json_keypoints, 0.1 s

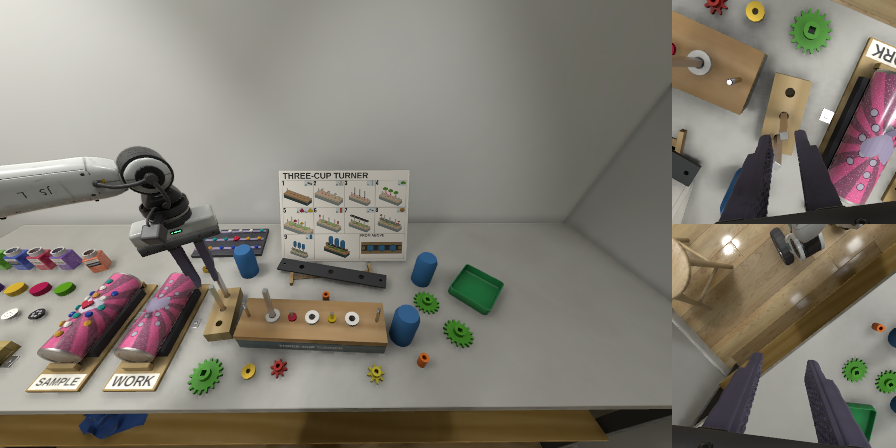R 268 -350 328, 0 0 -100, 61 79 0, 45. L 428 359 165, 0 0 -100, -63 77 0, 24. Base. Head 10 38. Camera 155 14 572, 78 13 -61, 17 -99 0
{"right": {"points": [267.4, -350.2, 448.4, 247.5, -376.1, 328.4, 287.5, -324.4, 328.5]}, "left": {"points": [427.4, 359.4, 285.2, 413.7, 376.4, 165.2, 441.7, 342.4, 165.3]}, "base": [0.0, 0.0, 0.000], "head": [0.167, 0.662]}

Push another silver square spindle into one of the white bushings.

{"left": {"points": [427.4, 359.2, 283.3, 413.8, 376.3, 163.3, 441.7, 342.3, 163.4]}, "head": [0.164, 0.662]}
